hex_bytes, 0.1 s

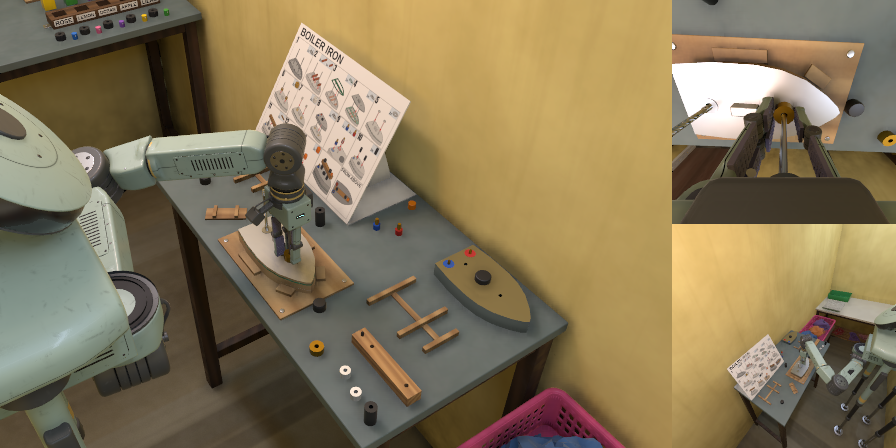R -88 962 997, -1 100 1, 58 1 -81, 25. Base. Camera 1023, 0 67 75, 100 0 0

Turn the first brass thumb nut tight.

8007FB800803804900DE4800800800
